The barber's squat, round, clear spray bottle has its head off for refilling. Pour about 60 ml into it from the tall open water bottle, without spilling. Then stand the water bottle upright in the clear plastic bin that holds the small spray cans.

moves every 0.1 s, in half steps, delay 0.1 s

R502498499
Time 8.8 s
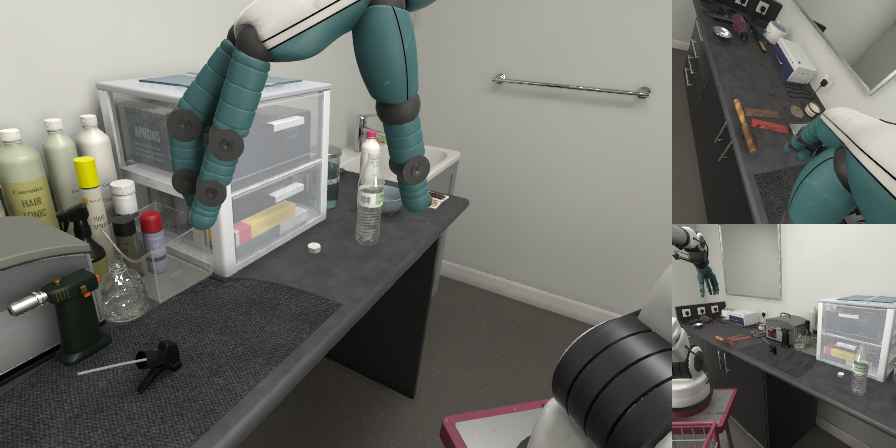C525 R496523303500600500402500479096t515488623i521606624m504606625r487607622e616479329

R506500508500504502500
R511504521497508505500
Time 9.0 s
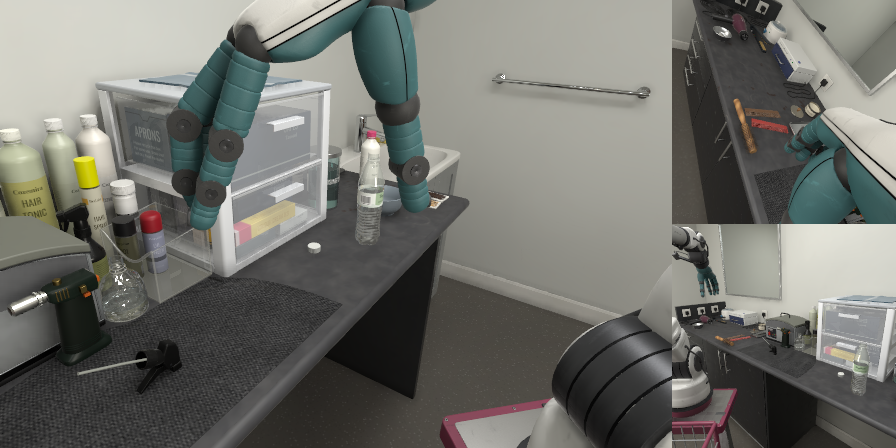C525 R496523304500600500402500480096t515488623i521606624m504606625r487607622e617480329

R517510539493514511500
R522516553493520513500
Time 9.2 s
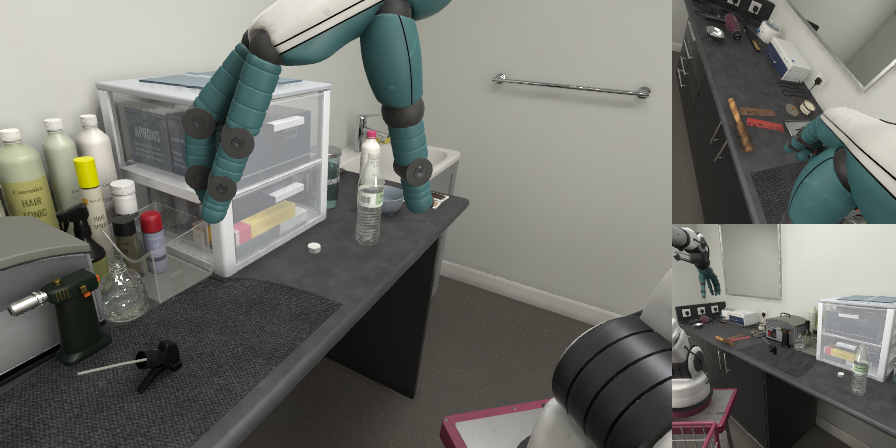C525 R497524306498600498402497483096t515488623i521606624m504606625r487607622e618480329

R527520564490526514500
R530522571490528516500
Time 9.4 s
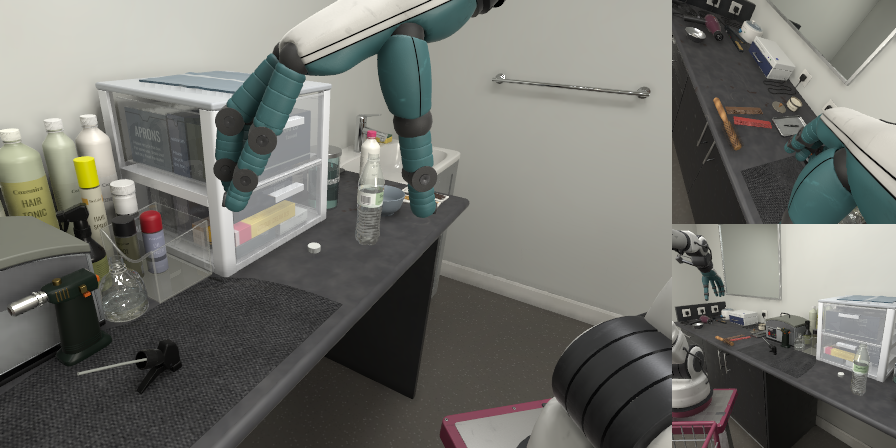C525 R500527315491599494401490494096t515488623i521606624m504606625r487607622e627485327

R531524574489530518500
R531524576489530518500
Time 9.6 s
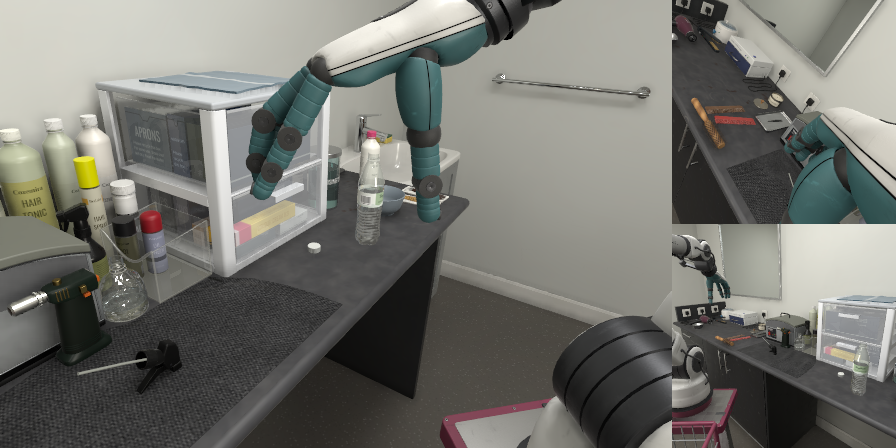C525 R503529323483598491402484506096t515488623i521606624m504606625r487607622e634490325

R531524576491530518500
R531526576491530518500
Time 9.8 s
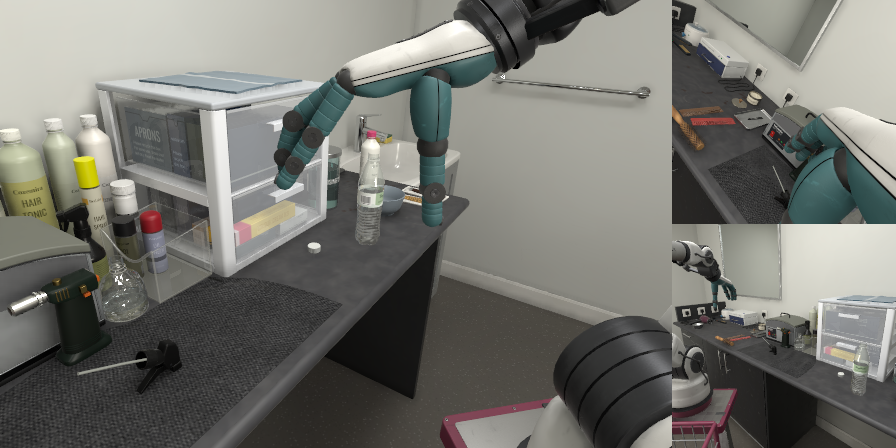C525 R505532331475596490404477518096t515488623i521606624m504606625r487607622e640494322

R531524574489528518500
R531524574489528518500
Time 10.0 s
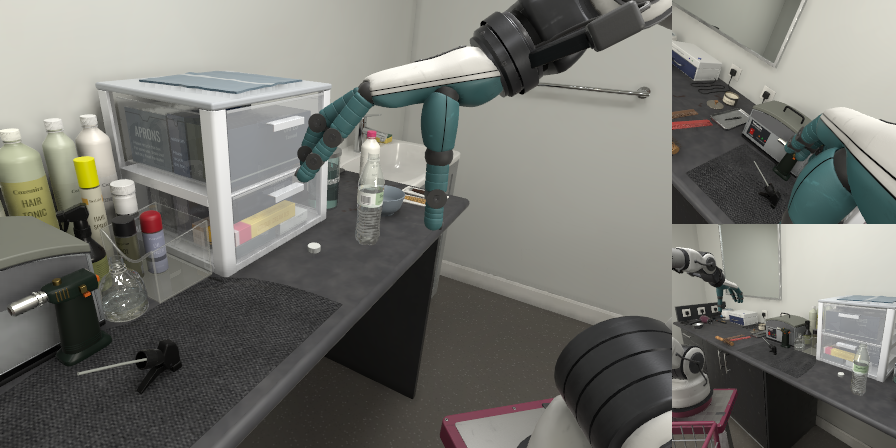C525 R508535337469595489407473526096t515488623i521606624m504606625r487607622e642496320

R528516579489530518500
R524500584489530518500
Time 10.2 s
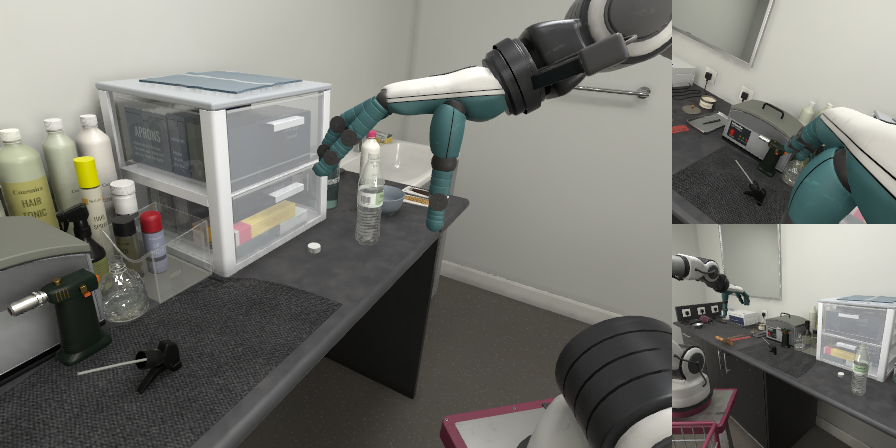C525 R511537348460591488414467540096t515488623i521606624m504606625r487607622e647501316

R525492589492530517500
R529492592492530517500
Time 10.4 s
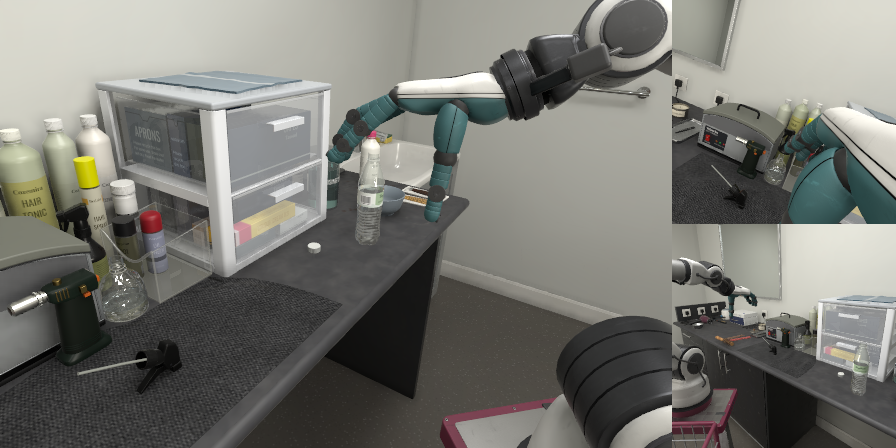C525 R513537355454588489420464548096t515488623i521606624m504606625r487607622e648502315

R530496596489532518500
R531502598489532518500
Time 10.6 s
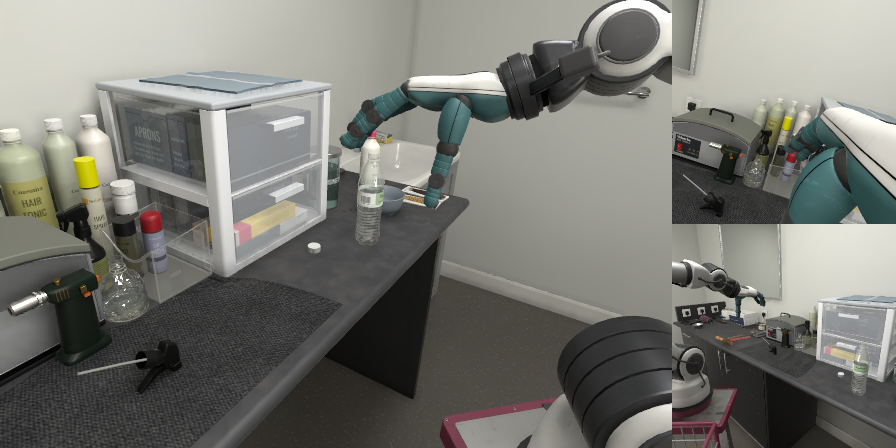C525 R515536365448585491428461558096t515488623i521606624m504606625r487607622e648502312

R532508596489530518500
R532512594489530518500
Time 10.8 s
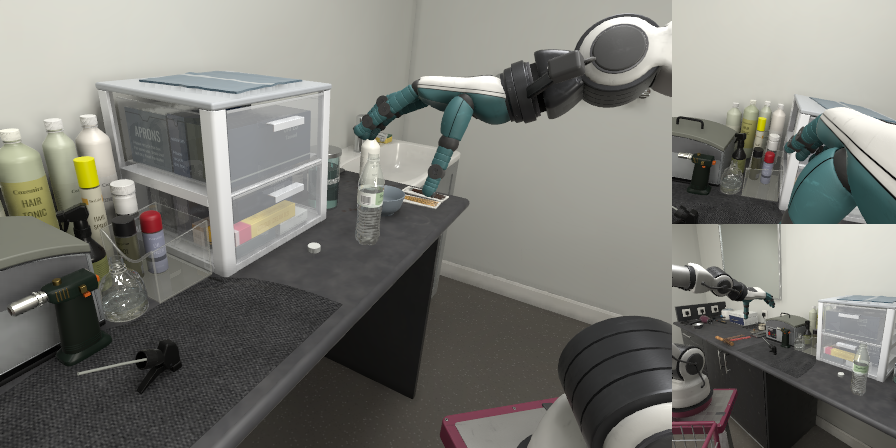C525 R519537376441580494438460567096t515488623i521606624m504606625r487607622e648502312

R533516593490530516500
R533520593490532516500
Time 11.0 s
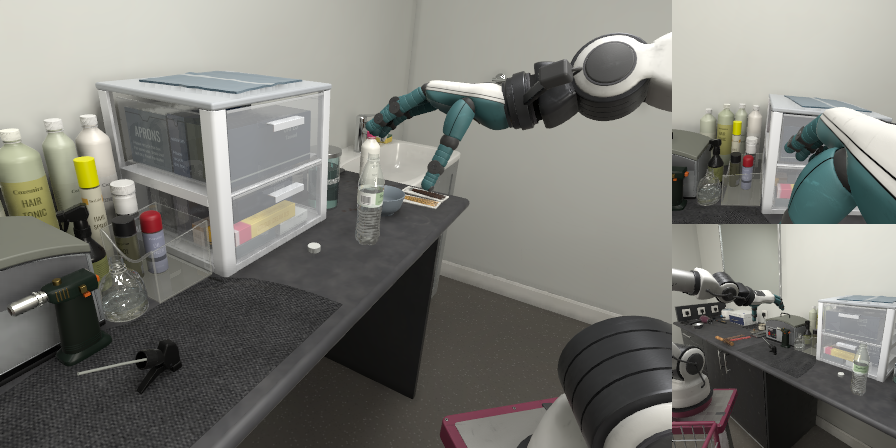C525 R522539387435576497449459575096t515488623i521606624m504606625r487607622e648502313

R533526593489532518500
R532530588489530518500
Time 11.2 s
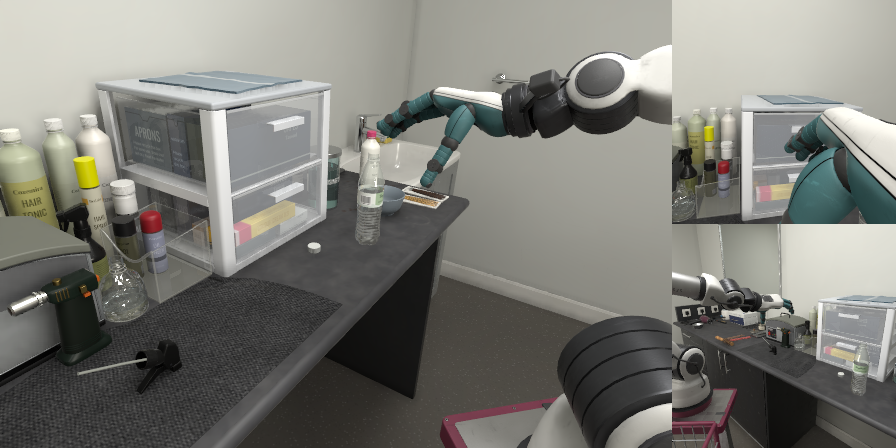C525 R525541397430572502461459582096t515488623i521606624m504606625r487607622e647501315

R531532584490530516500
R529534581490532516500
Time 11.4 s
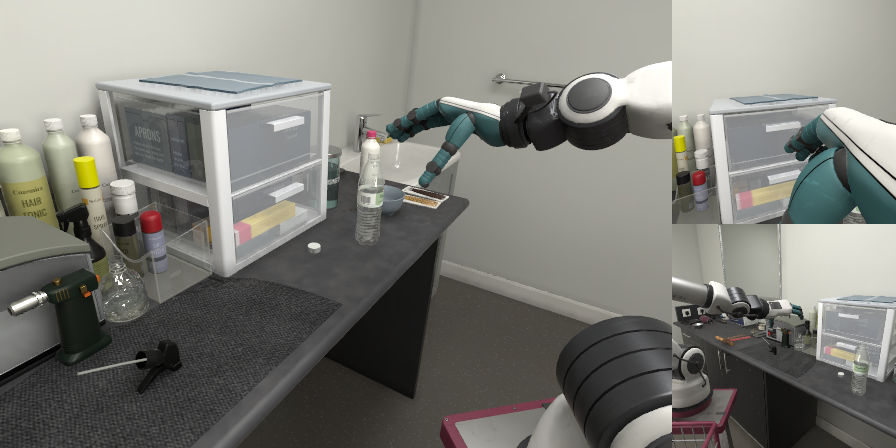C525 R529546409425566508475461589096t515488623i521606624m504606625r487607622e647500322

R528538579489532518500
R527540575489530518500
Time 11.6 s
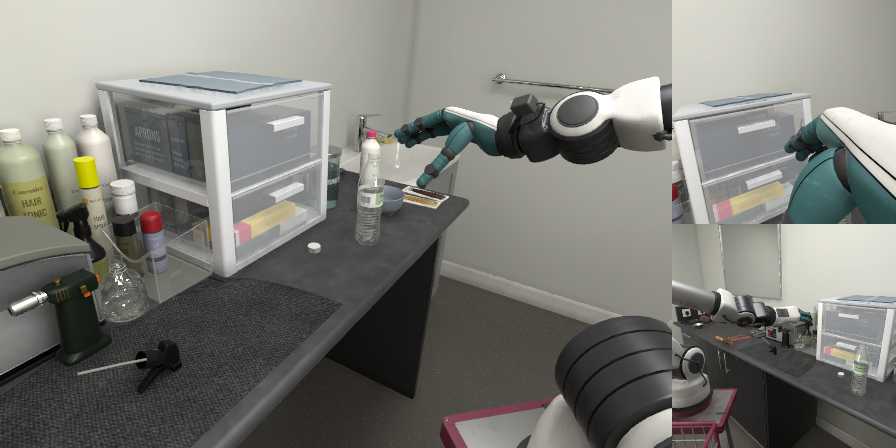C525 R532550418422561514489464593096t515488623i521606624m504606625r487607622e646500327

R524540568490530516500
R523542563490532516500
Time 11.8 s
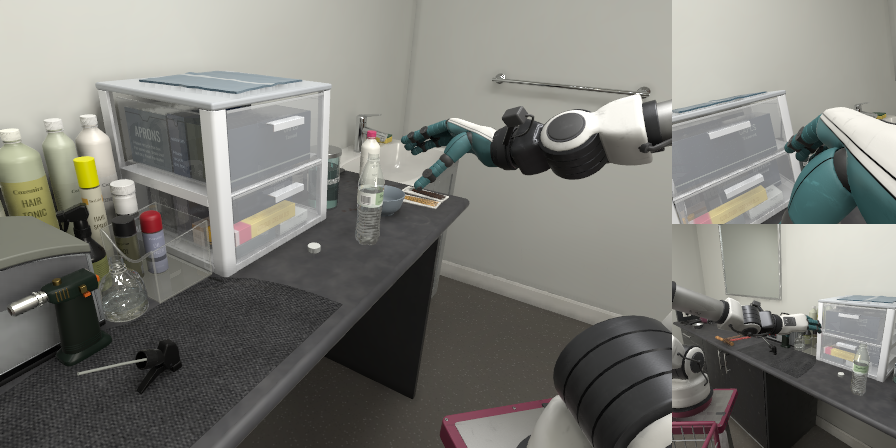C525 R534554424420557519498467594096t515488623i521606624m504606625r487607622e646501331

R523540557490530516500
R524540553489530518500
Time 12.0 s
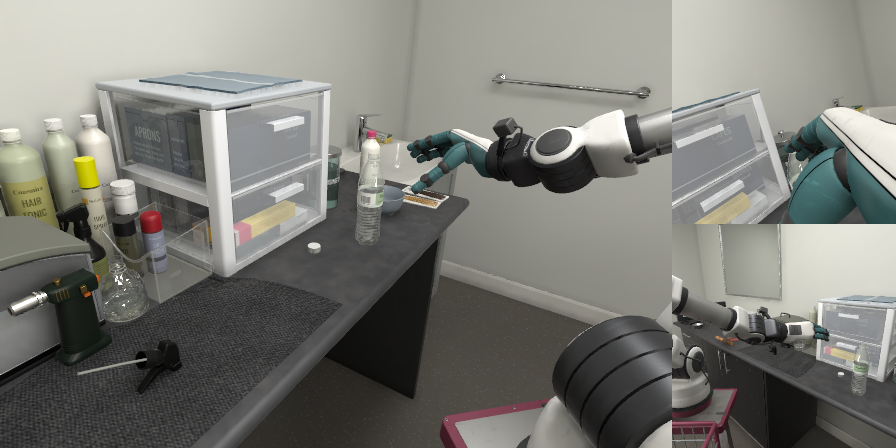C525 R537559431419553526511471595096t515488623i521606624m504606625r487607622e645501337

R523540549489530518500
R522540545490530516500
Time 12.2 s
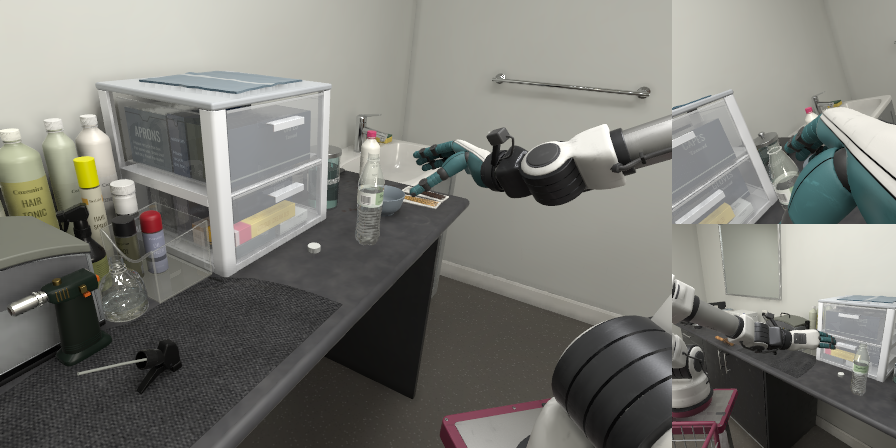C525 R540564439419547534526478594096t515488623i521606624m504606625r487607622e644503347

R521538538490530516500
R522538534487532517500
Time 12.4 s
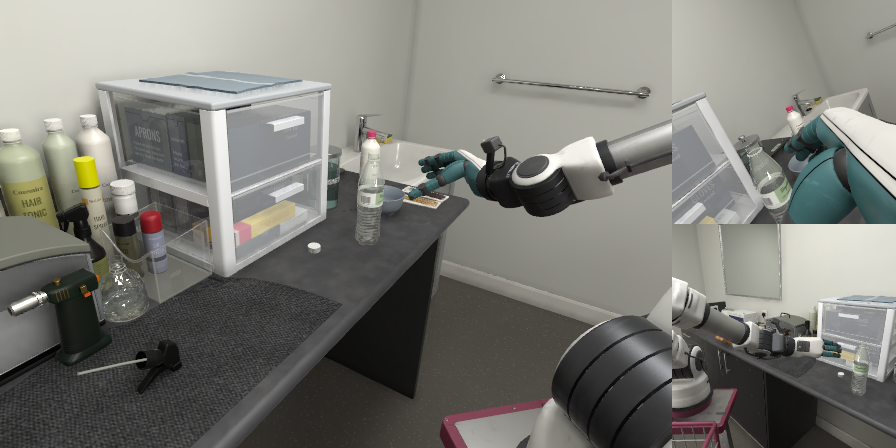C525 R542568442420545540535482592096t515488623i521606624m504606625r487607622e644504350

R520534542487530517500
R517532556489530518500
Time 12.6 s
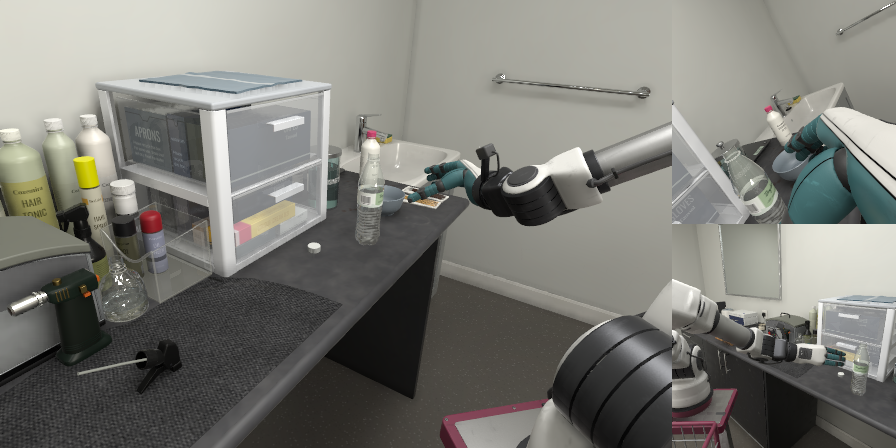C525 R545573448422540548549491587096t515488623i521606624m504606625r487607622e643507359

R503534563490526514500
R485536562494518509500
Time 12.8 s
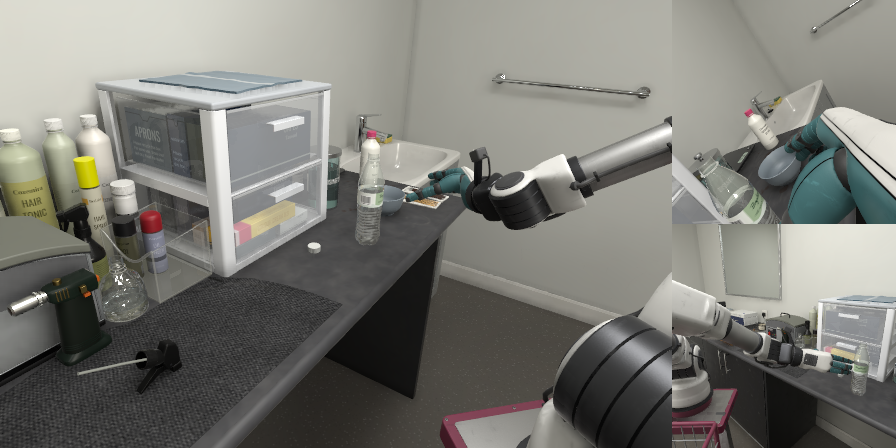C525 R546576454424538554556496583096t515488623i521606624m504606625r487607622e642509363

R471532552497510505500
R465528541497506503500
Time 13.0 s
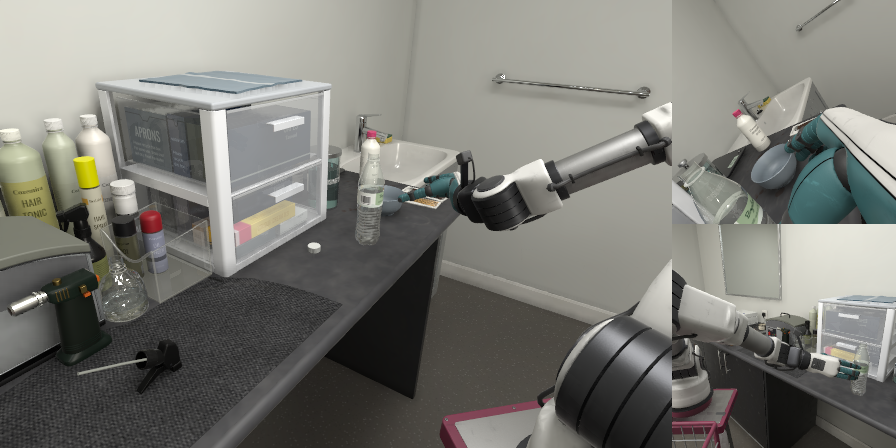C525 R543580461426537557561499579096t515488623i521606624m504606625r487607622e639513372

R470520528
R477516519
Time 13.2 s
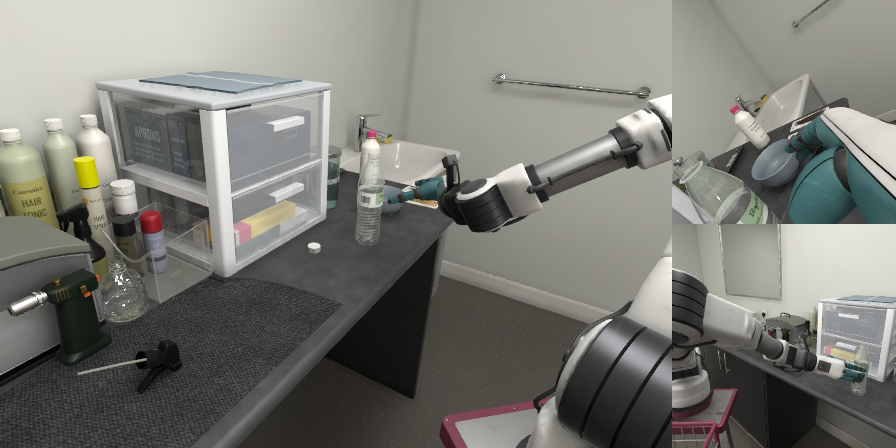C525 R539583465427537557562500579096t515488623i521606624m504606625r487607622e636516379

R487508511
R495500503
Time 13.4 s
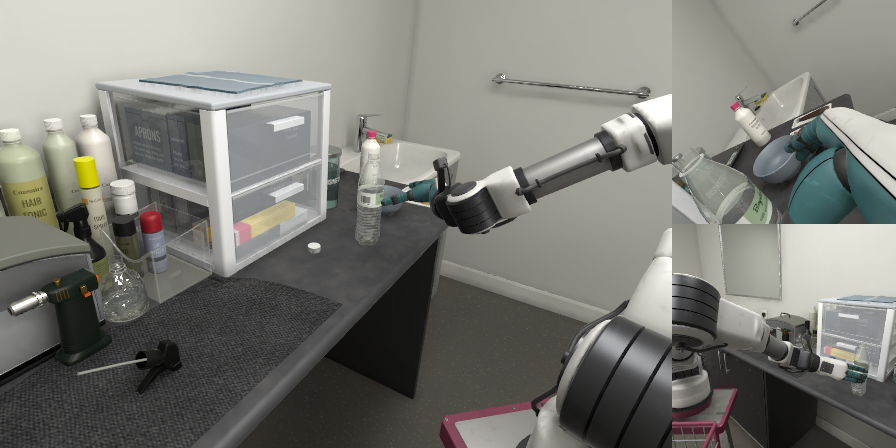C525 R537585467427537558562500578096t515488623i521606624m504606625r487607622e634519384

hold
hold
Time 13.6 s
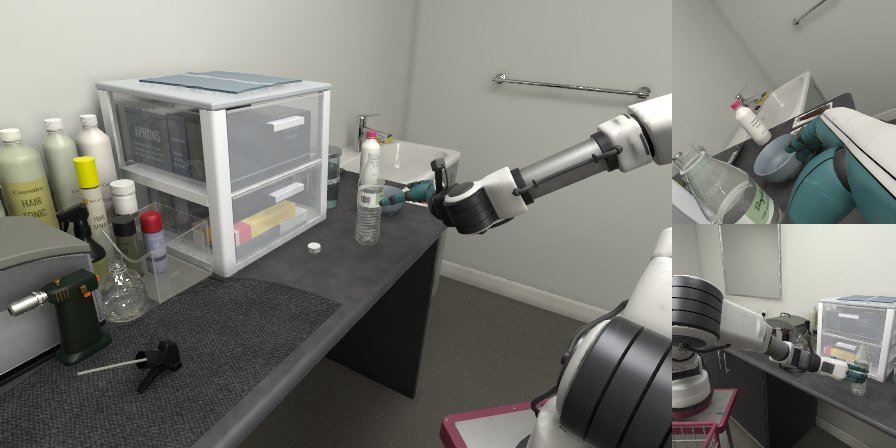C525 R537585467427537558562500578096t515488623i521606624m504606625r487607622e633519385

R502498499
hold
R504496499
R505494497
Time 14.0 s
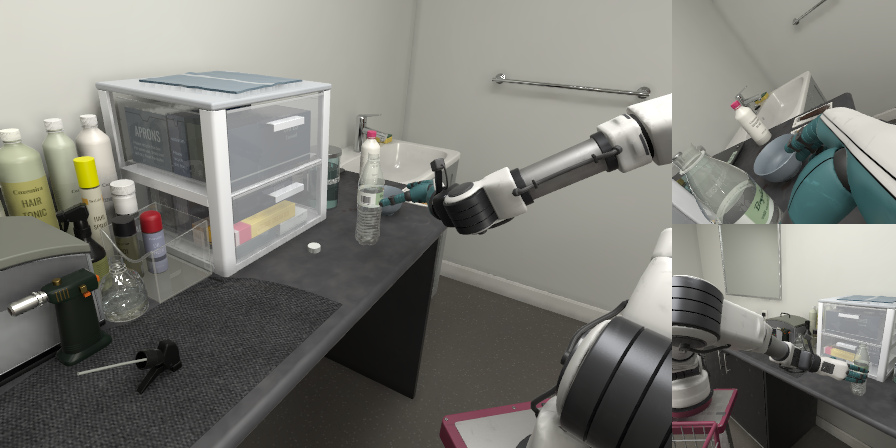C525 R537585467427537558562500578096t515488623i521606624m504606625r487607622e633519385

hold
hold
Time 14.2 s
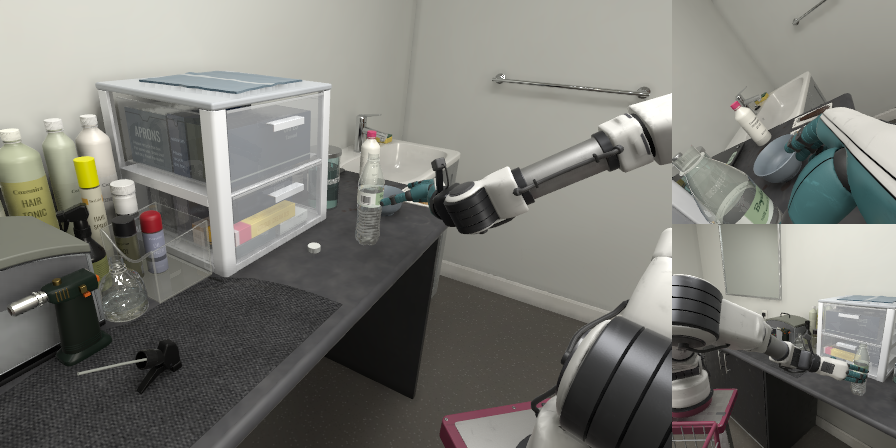C525 R537585467427537558562500578096t515488623i521606624m504606625r487607622e633519384

R500496500t500501500i500499500m500499500r500499500
R489498510t500505501i500495501m500495500r500495500
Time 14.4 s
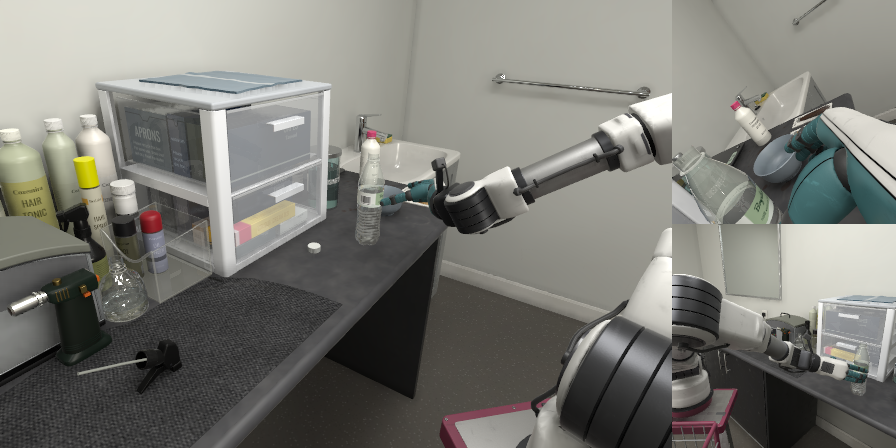C525 R537585467427537558562500578096t515488623i521606624m504606625r487607622e633519384

R476500521i500493501
R466502531t500508501i500493501m500495500r500495500
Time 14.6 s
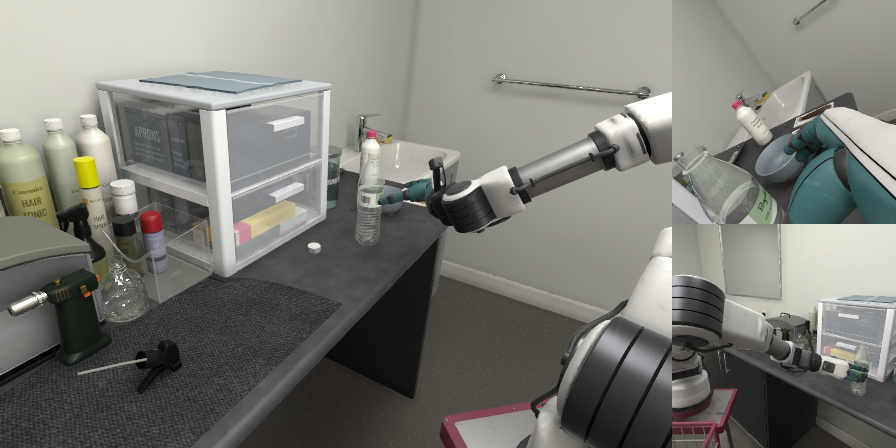C525 R535585469427537558562500578096t515491624i521602625m504603625r488603622e632519385

R458502535t500507500i500495500m500495500r500495500
R463502532t500506500i500495500m500495500r500495500
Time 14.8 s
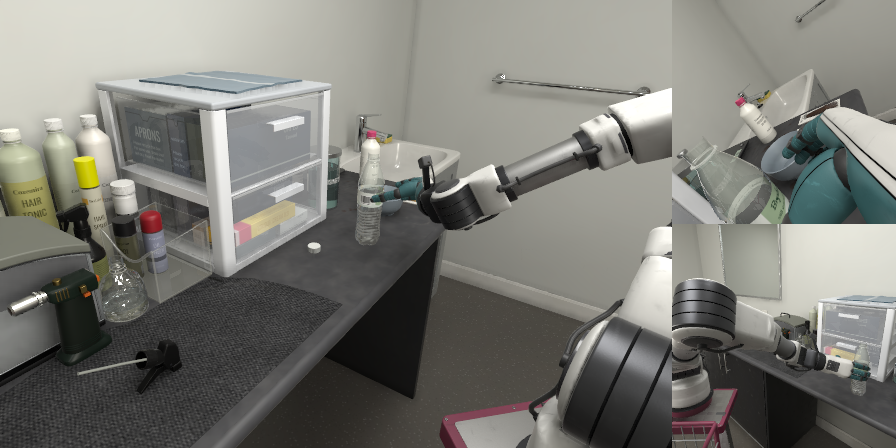C525 R529586474427537558562500578086t515497624i521596626m504599625r488599622e627521392

R469502525t500505500i500496500m500495500r500495500
R477500519t500506500i500495500m500495500r500495500
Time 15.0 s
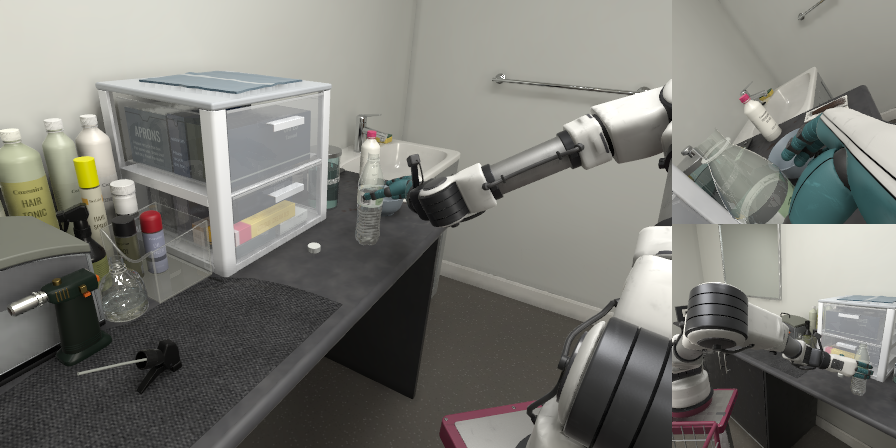C525 R527586476427537558562500578081t515500624i521594625m504597625r488597622e625522393

R484498515t500506500i500495500m500495500r500495500
R492496506t500505500i500496500m500495500r500495500
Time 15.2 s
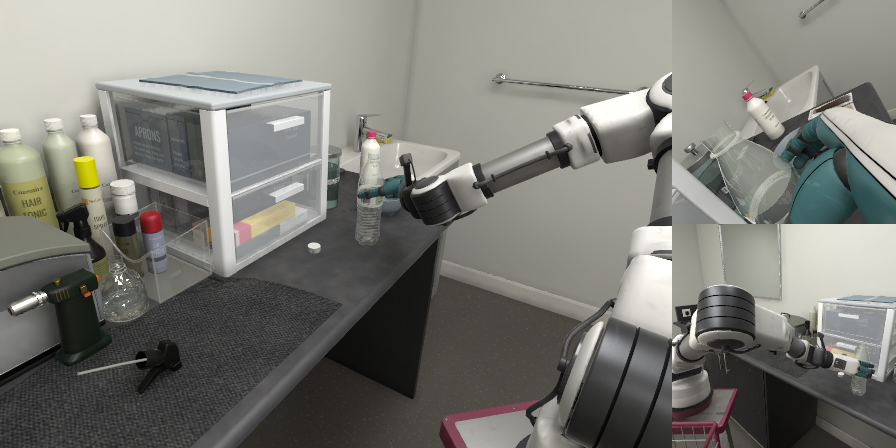C525 R524587478427537558562500578074t515503624i521591625m504594625r488594622e622523396

Rt500505500i500495500m500495500r500495500
Rt500505500i500495500m500495500r500495500
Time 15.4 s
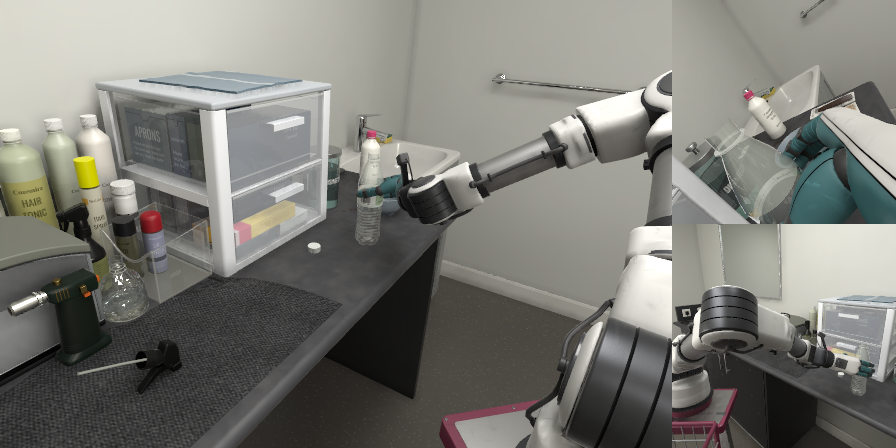C525 R523587479427537558562500578068t515506624i521588625m504590625r488590622e621523397

Rt500505500i500495500m500495500r500495500
Rt500504500i500495500m500495500r500495500
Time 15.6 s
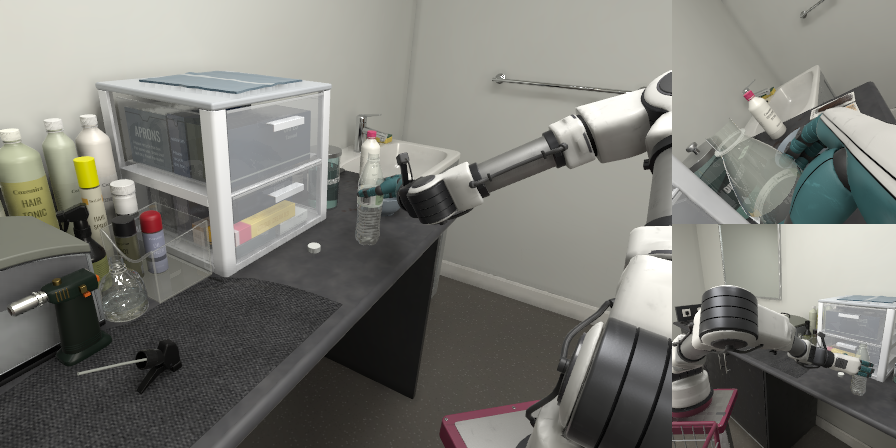C525 R523587479427537558562500578062t515509624i521585625m504587625r488587622e621523397

Rt500504500i500495500m500495500r500495500
Rt500504500i500495500m500495500r500495500
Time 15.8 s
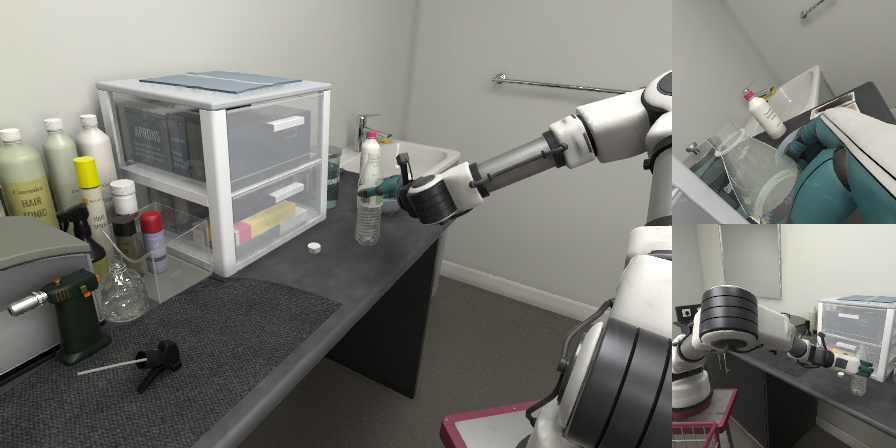C525 R523587479427537558562500578056t515512624i521582626m504583625r488583622e621523397

Rt500499500i500501500m500495500r500495500
Rt500505500i500498500m500499500r500495500
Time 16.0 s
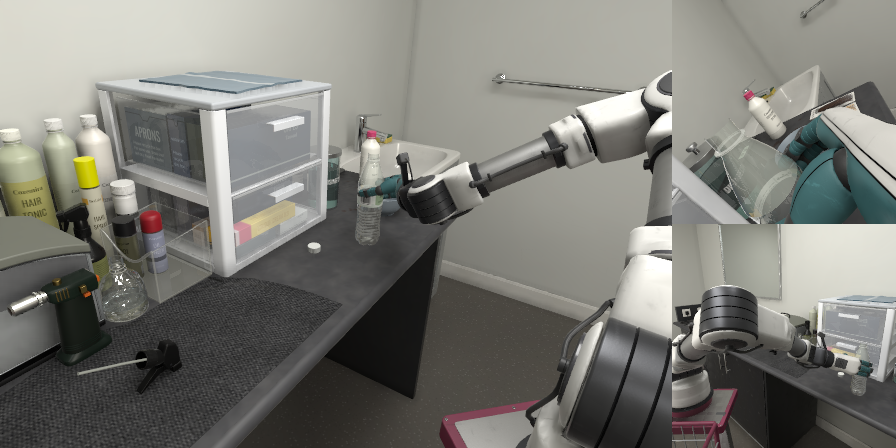C525 R523587479427537558562500578055t515512624i521581626m504582625r488581622e621523397

Rt501518498i500491499m500497499
Rt502530495i500484498m500493499r500496499
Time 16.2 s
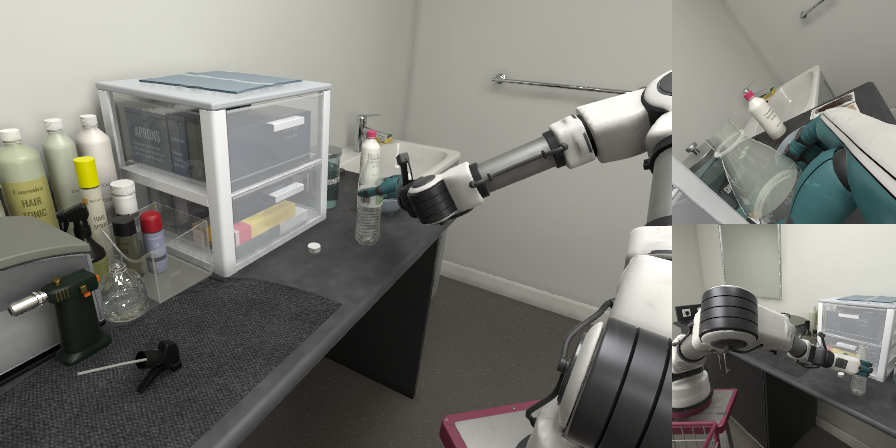C525 R523587479427537558562500578053t515513624i521580626m504582625r488579622e621523397

Rt502532493i500482497m500491498r500495499
Rt502532492i499480496m500489498
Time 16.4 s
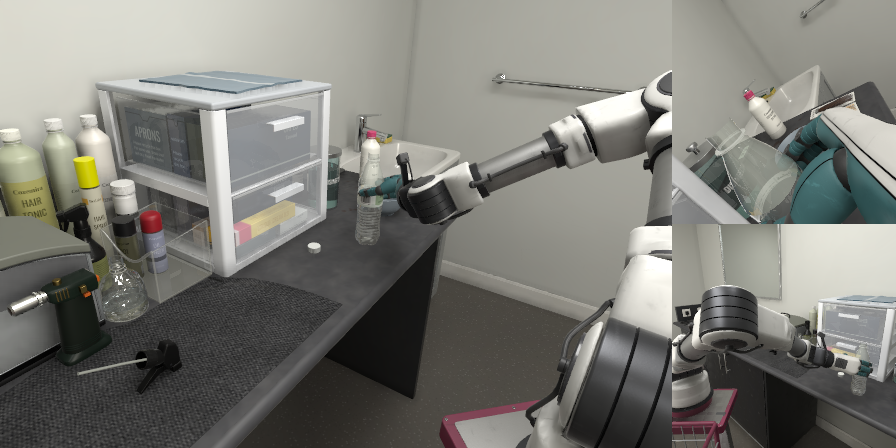C525 R523587479427537558562500578051t515515624i521580625m504581625r488578621e621523397

Rm500489498
hold
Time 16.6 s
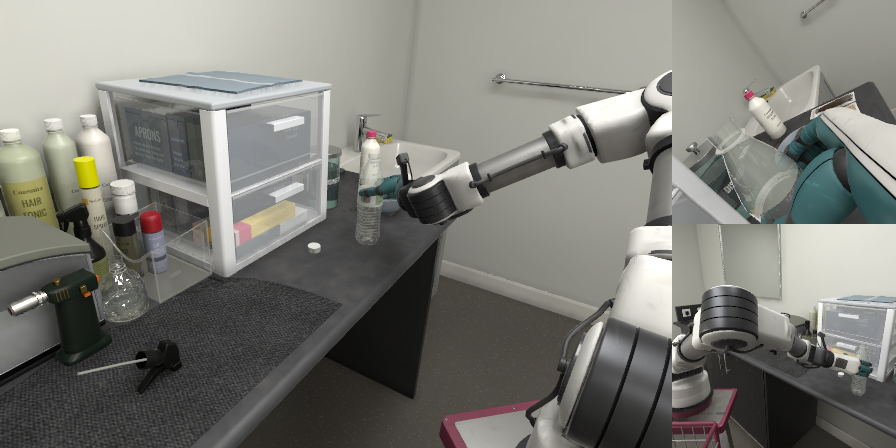C525 R523587479427537558562500578049t515516624i521579625m504580625r487578621e621523397

Rr500495500
hold
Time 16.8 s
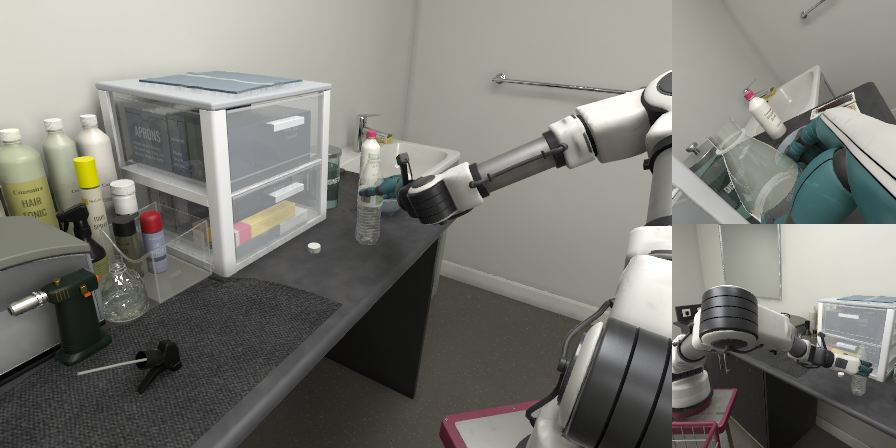C525 R523587479427537558562500578049t515516624i521579625m504580625r487577621e621523397

R502496499
hold
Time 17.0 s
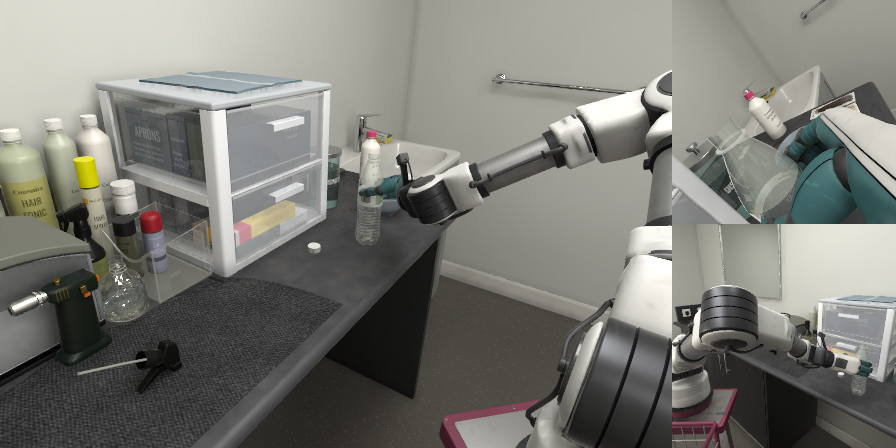C525 R523587479427537558562500578049t515516624i520579625m504580625r487577622e621523397

hold
R502486499r501494499
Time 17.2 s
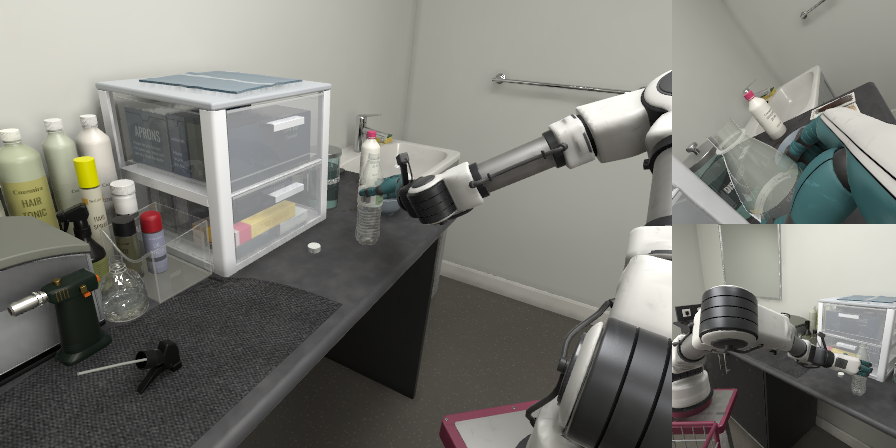C525 R523587479427537558562500578049t515516624i520579625m504580625r487577622e621523397

R502476499
R502462499
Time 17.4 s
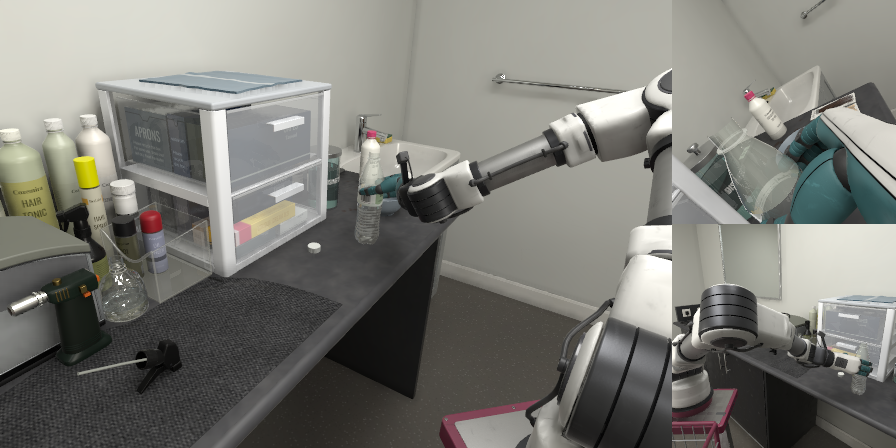C525 R523585479427537558562500578049t515516624i520579625m504580625r487577622e621522396

R504452499
R504452499
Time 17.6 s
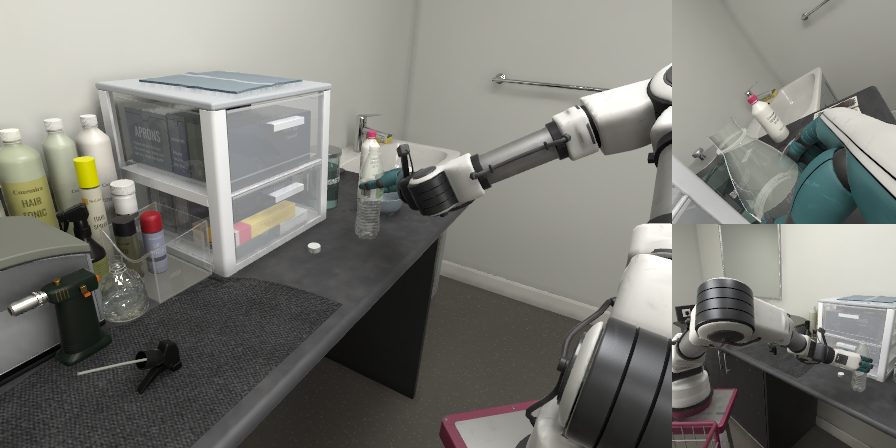C525 R523581479427537558562500578049t515516624i520579625m504579625r488577622e621520395

R502460499
R502476499
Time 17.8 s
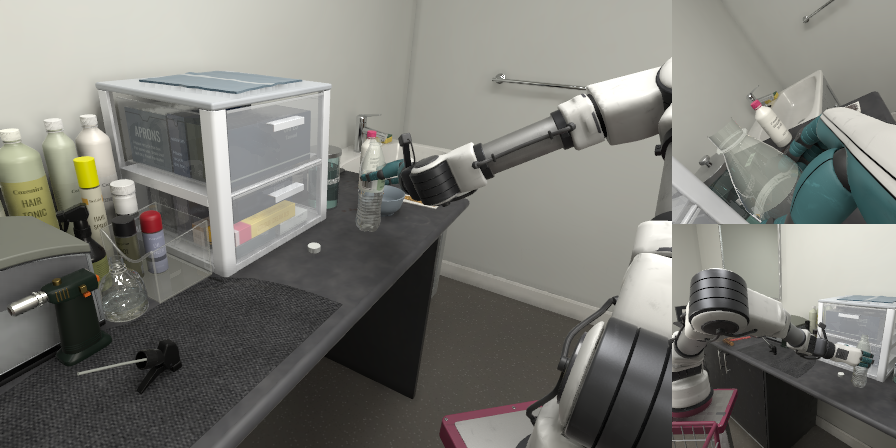C525 R523576479427537558562500578049t515516624i520579625m504579625r488577622e620515391

hold
R503494497
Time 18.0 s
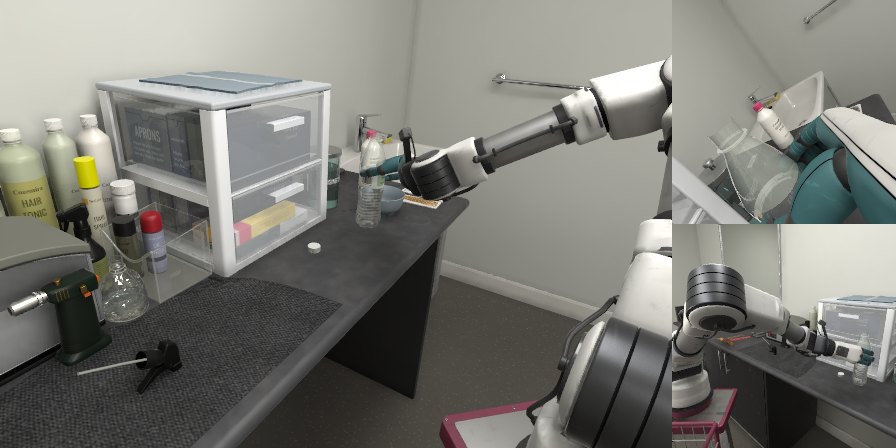C525 R523575479427537558562500578049t515516624i520579625m504579625r488577622e620514391

hold
hold
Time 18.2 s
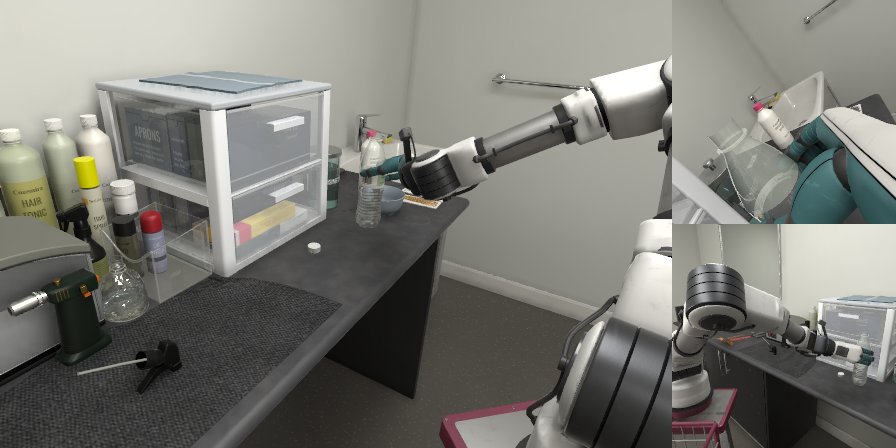C525 R523575479427537558562500578049t515516624i520579625m504579625r488577622e620514391

Rt501531492
R496496491498498500500
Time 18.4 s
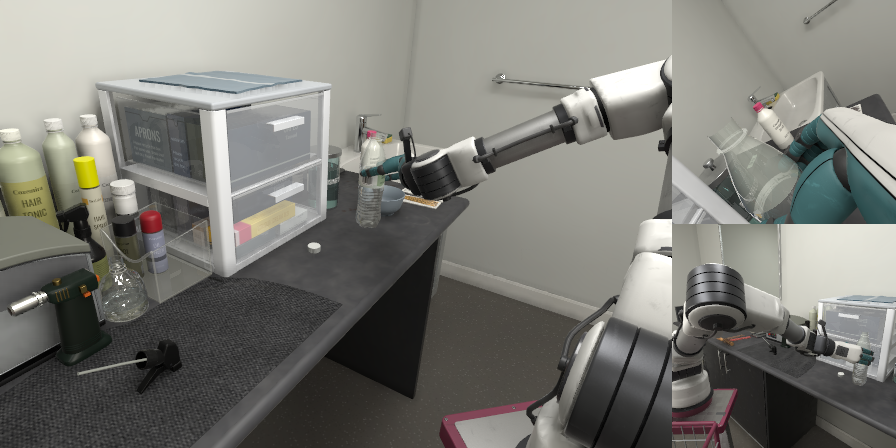C525 R523575479427537558562500578049t515516624i520579625m504579625r488577622e620514391

R483496477495494497500
R466494461489488495500
